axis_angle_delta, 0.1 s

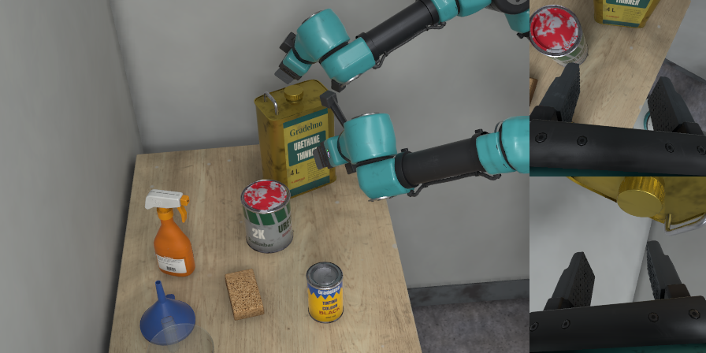R 751 -211 328, 40 -56 -73, 47 80 -36, 58. L 644 42 280, 31 -64 -70, -90 -43 -1, 75. Camera 612 1257 1259, 11 -75 -65, -99 -9 -8

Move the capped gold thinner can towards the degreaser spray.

right position: -0.1 0.0 0.5; rotation: -0.59 0.29 0.75 18.2
left position: 0.0 0.0 0.0; rotation: -0.06 0.73 -0.69 0.1
